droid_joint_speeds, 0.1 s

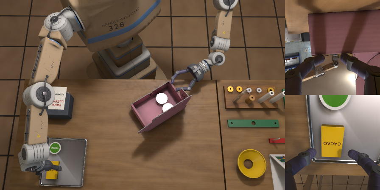R joints 100 47 -138 26 -67 38 23, 425 -650 869, 9 -6 -99, 58 81 0, 58, tips 0 -38 146, 0 37 146. L joints 71 36 -107 77 3 46 -29, 428 49 882, -5 -98 -20, 100 -5 1, 27, tips 0 22 145, 0 -22 146. Torso joints 457. Base. Camera 697 -339 2103, -25 18 -95, 57 82 0

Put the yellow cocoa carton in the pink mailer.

[-0.22, 0.00, 0.13, -0.01, 0.17, -0.06, 0.10, 0.52, 0.000, 0.000, 0.000, 0.000, 0.020, -0.002, 0.00, 0.00, 0.00, 0.00, 0.00, 0.00, 0.00, 0.79, 0.000, 0.000, 0.000, 0.000, 0.000, 0.000, 0.000, 0.000, 0.000, 0.00]
